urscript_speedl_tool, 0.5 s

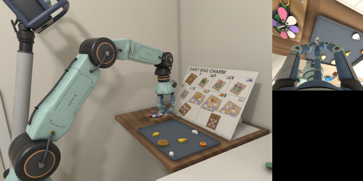R 123 309 884, 1 100 -1, 25 -1 -97, 10, tips 0 -13 147, 11 7 147, -12 6 147. Base. Camera 390, -2 22 98, 100 7 0

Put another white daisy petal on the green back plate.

speedl(in_tool([0.011, -0.080, -0.002, 0.00, 0.00, -1.97]), a=5)
rq_move(255)
set_thumb([0.000, 0.002, -0.001])
set_index([-0.003, -0.002, -0.001])
set_middle([0.002, -0.002, -0.002])
set_base([0.000, 0.000, 0.000])
